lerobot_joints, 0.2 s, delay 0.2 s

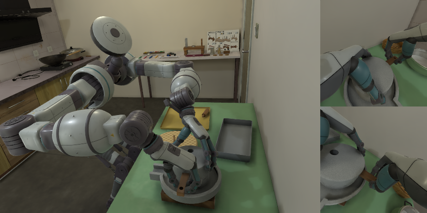R joints -8 91 51 96 88 -59 7, 699 -642 143, 0 1 -100, 100 3 0, 18, tips 22 38 153, 30 77 154, 6 77 154. L joints 126 -10 -88 74 64 -48 83, 699 -517 142, -21 -53 -82, -92 38 0, 119, tips 24 24 146, 29 -138 148, 5 -137 151. Torso joints 277. Camera 841 -1159 678, -31 85 -42, 95 29 -10
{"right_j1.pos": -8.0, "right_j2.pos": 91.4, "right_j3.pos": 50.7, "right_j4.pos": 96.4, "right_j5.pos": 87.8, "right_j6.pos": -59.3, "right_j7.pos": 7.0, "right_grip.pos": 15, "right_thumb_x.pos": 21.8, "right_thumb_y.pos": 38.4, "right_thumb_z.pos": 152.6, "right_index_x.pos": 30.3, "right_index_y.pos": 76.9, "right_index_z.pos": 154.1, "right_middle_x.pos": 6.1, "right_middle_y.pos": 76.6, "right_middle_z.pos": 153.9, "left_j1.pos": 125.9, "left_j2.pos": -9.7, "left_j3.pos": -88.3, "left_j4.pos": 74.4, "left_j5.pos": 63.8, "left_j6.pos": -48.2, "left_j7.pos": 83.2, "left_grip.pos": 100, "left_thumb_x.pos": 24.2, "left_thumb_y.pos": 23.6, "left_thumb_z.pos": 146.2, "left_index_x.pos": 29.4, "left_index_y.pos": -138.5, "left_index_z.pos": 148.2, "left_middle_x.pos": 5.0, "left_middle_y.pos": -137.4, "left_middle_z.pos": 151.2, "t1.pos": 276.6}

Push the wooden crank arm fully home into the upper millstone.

{"right_j1.pos": -7.8, "right_j2.pos": 91.6, "right_j3.pos": 50.6, "right_j4.pos": 97.5, "right_j5.pos": 87.1, "right_j6.pos": -59.4, "right_j7.pos": 8.4, "right_grip.pos": 2, "right_thumb_x.pos": 24.1, "right_thumb_y.pos": 64.5, "right_thumb_z.pos": 143.6, "right_index_x.pos": 29.2, "right_index_y.pos": 60.0, "right_index_z.pos": 148.1, "right_middle_x.pos": 6.1, "right_middle_y.pos": 68.5, "right_middle_z.pos": 150.5, "left_j1.pos": 125.9, "left_j2.pos": -9.8, "left_j3.pos": -88.3, "left_j4.pos": 74.4, "left_j5.pos": 63.5, "left_j6.pos": -48.0, "left_j7.pos": 83.2, "left_grip.pos": 100, "left_thumb_x.pos": 20.1, "left_thumb_y.pos": 0.6, "left_thumb_z.pos": 152.1, "left_index_x.pos": 29.1, "left_index_y.pos": -116.9, "left_index_z.pos": 154.2, "left_middle_x.pos": 4.9, "left_middle_y.pos": -125.2, "left_middle_z.pos": 153.1, "t1.pos": 276.6}
